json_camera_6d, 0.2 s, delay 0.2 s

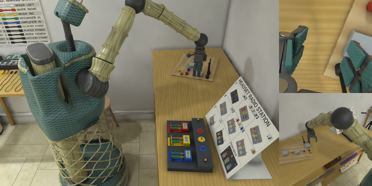R 402 -147 1615, 4 83 56, 35 -54 77, 66. Base. Camera 901, -5 -82 -57
{"arm": {"position": [0.402, -0.147, 1.615], "rotation": [-0.934, -0.169, 0.314, 0.354, -0.536, 0.766], "gripper": 0.066}, "base": [0.000, 0.000, 0.000]}

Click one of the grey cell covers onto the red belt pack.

{"arm": {"position": [0.426, -0.171, 1.678], "rotation": [-0.929, -0.173, 0.326, 0.366, -0.540, 0.758], "gripper": 0.066}, "base": [0.000, 0.000, 0.000]}
